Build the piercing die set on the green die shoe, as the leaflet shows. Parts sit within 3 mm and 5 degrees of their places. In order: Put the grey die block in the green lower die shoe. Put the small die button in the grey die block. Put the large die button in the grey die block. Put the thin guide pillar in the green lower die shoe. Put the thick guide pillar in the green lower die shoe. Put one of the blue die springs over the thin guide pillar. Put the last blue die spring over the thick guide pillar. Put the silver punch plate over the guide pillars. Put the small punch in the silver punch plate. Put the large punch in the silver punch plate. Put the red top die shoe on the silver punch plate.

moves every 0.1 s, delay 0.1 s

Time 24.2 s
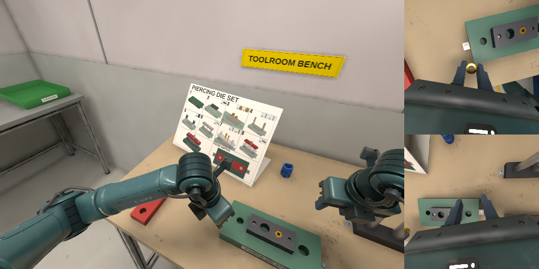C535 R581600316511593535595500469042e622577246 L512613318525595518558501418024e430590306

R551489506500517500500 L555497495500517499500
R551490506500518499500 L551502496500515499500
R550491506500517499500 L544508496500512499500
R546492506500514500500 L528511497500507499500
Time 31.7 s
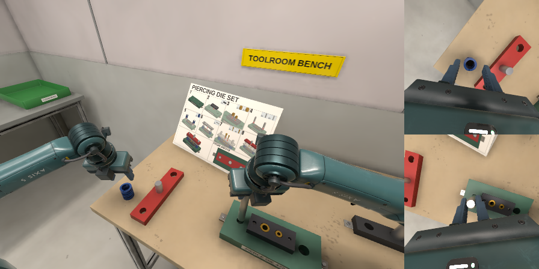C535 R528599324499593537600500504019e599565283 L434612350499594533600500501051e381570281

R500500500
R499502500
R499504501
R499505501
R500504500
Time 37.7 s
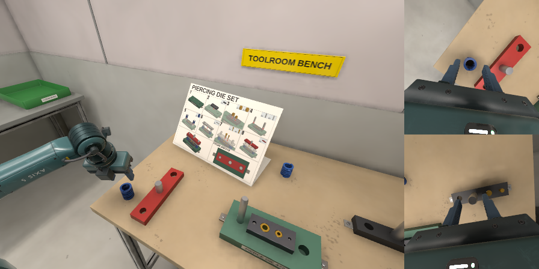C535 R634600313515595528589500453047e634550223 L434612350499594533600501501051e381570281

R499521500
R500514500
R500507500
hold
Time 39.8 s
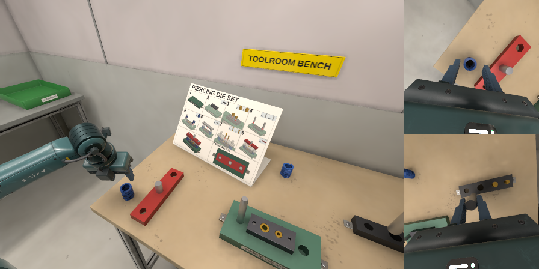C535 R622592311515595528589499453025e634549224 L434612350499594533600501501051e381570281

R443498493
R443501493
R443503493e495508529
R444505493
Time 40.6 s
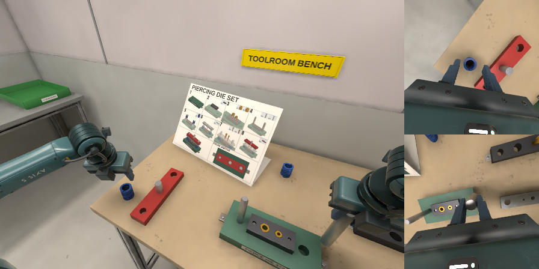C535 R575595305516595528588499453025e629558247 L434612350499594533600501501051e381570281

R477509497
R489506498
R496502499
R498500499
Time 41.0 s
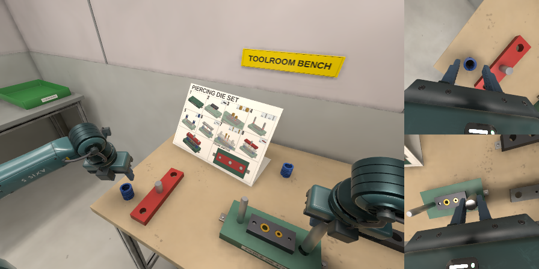C535 R566599304515595528588499453025e623563256 L434612350499594533600501501051e381570281

hold
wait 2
R500500500
R500502500501500500500
R500503500
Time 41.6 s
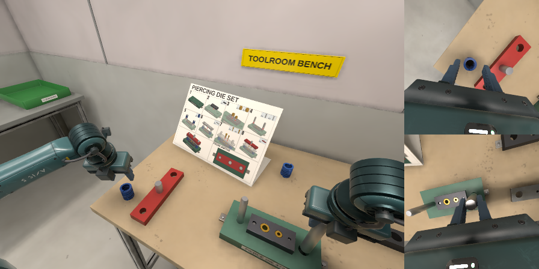C535 R566599304515595528589499454025e623563256 L434612350499594533600501501051e381570281

R500504500
R500504500
R500503500
R500501500
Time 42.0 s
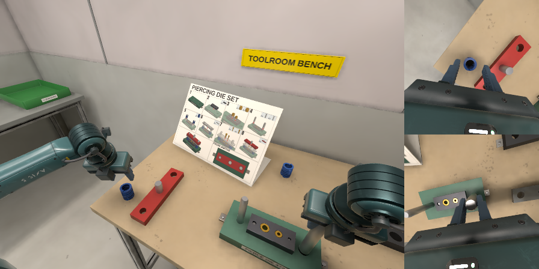C535 R566601304515595528589500454025e623564256 L434612350499594533600501501051e381570281

R500501500
R500502500
R500503500
R500504500
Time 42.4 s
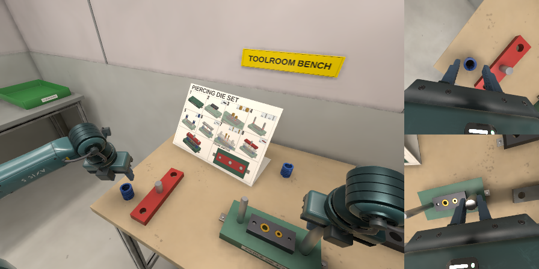C535 R566603304515595528589500453025e623565255 L434612350499594533600501501051e381570281

R500504500
R500504500
R500504500
R500504500
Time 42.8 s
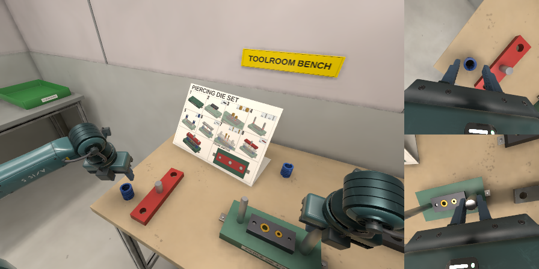C535 R566605304515595528589500454025e623565255 L434612350499594533600501501051e381570281

R500504500
R500504500
R500504500
R500503500
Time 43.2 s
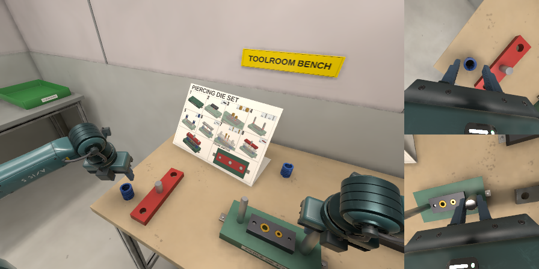C535 R566607304515595528589500454025e623566254 L434612350499594533600501501051e381570281

hold
hold
R500502501500500500515 L500505500500500500509
R500501501 L500510500
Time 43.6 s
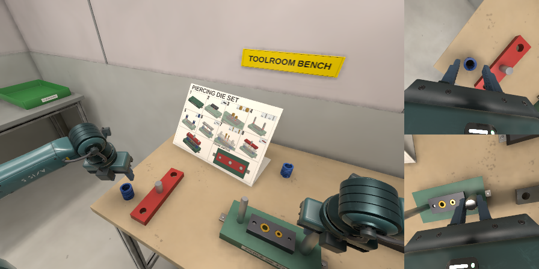C535 R566608304515595528589500453025e623567254 L434612350499594533600500501052e381570281

R500499500 L500518500
L500523500
R500497500 L500525500
R500497500 L500523500
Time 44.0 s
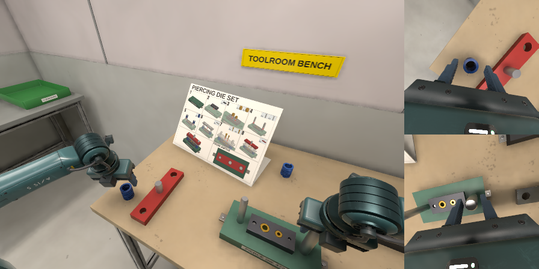C535 R566608304515595528589500453040e623567254 L434621350499594533600501501060e381572280

L500518500
L500512500
L500506500
L500502500
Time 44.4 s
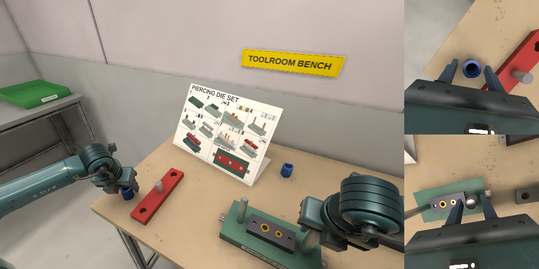C535 R566607304515595528589500453040e623566254 L434627350499594533600501501060e382574279

hold
hold
R500500500500500500512 L500500500500500500460
L500500500500500500460
L500500500500500500460
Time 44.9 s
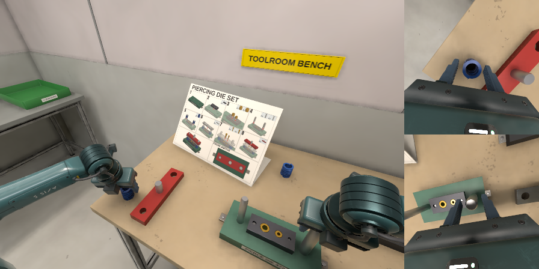C535 R566607304515595528589500453049e623566254 L434628350499594533600501501052e382574279

L500500500500500500460
L500500500500500500462
hold
R500496500 L500498500
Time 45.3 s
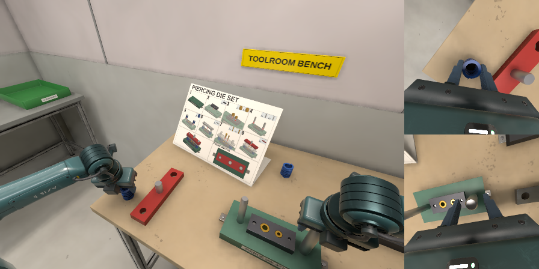C535 R566607304515595528589500453052e623566254 L434628350499594533600501501037e382574279

R500490500 L500494500
R500482500 L504486498501501500500
R500473500e500485508 L511478492501502500500
R507474508500499500500e504476505 L522472484500504501500
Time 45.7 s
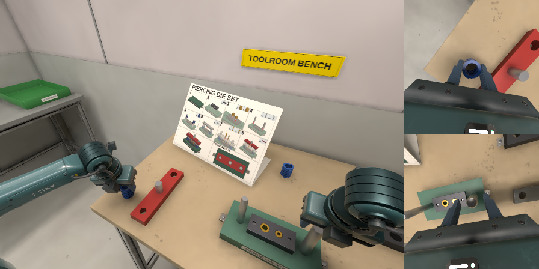C535 R566602304515595528589500453052e623565255 L435624350500594534600501500037e382574279

R518485524500498500500e507479498 L533470478500508500500
R527498537500497500500 L542472474500512500500
R528506543501496500500 L546473474500513500500
R525510545502496500500 L548475476499513500500
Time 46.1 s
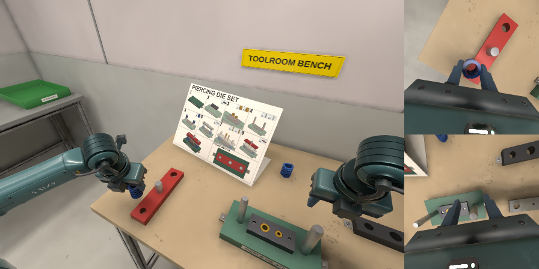C535 R574596316514595529590500456052e625557255 L450612340504594534599501487037e384574283

R522512547501495499500 L549477477499513500500
R519513549501495499500 L551478479500513500500e536509533
R515513550502495499500 L552479481500513500500e536496537
R511514550502495500500 L553479483500513500500e537484540
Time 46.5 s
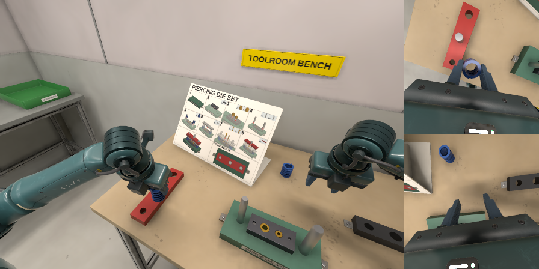C535 R583601336513594531593500463052e623559259 L471602331510594532595501469037e397580295

R507514551502495500500 L554480486500513500500e539476540
R503515551502495499500 L555482488500513500500e541470538
R499514552502495499500 L556483490499514499500e543467533
R496513549502495499500 L557485492499514499500e545471527
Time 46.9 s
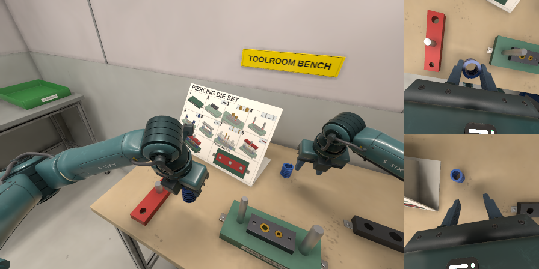C535 R585608357511594533595500469052e615561270 L494595325515594530587502452037e414570312

R494512544502496500500 L557487494500513499500
R494511535501497500500 L556490497500511499500
R495507524 L553495499499509499500
R496504513 L542500501500507499500
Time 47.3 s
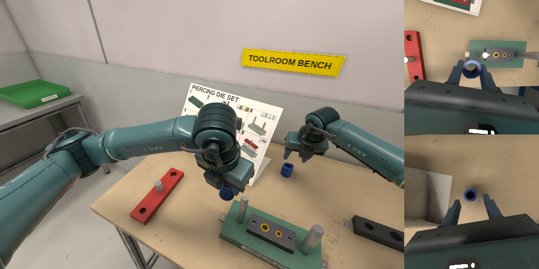C535 R583612374509594534597501474052e602561282 L518590324520595526578501437037e435561321

R498502505501500499500 L525505501
L511507501500501499500
L504505501
hold
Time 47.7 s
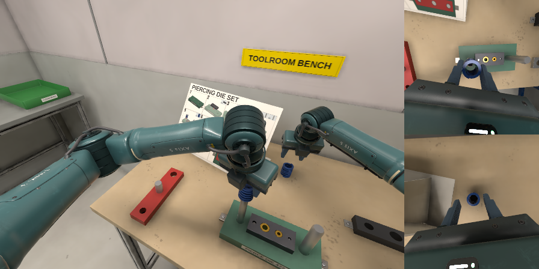C535 R583612376509593535597500474052e599561284 L527592324521594525575501433037e446561322

hold
hold
L499503501
L499506502
L500508502
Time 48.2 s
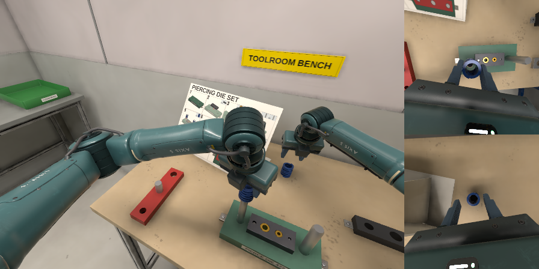C535 R583612376509593535597500474052e599561284 L527593325522594525575501433037e445562321

L500510501
L500516500
L500522500
L500528500
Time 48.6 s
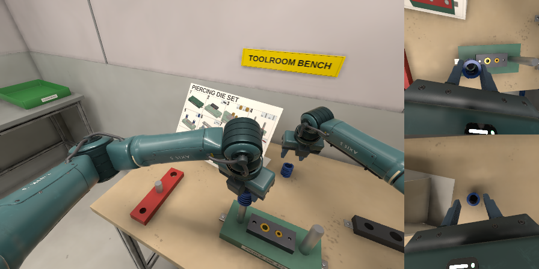C535 R583612376509593535597500474052e599561284 L527599325521594525575501433037e445564321

L500531500
L500533500
L500532500
L500526500
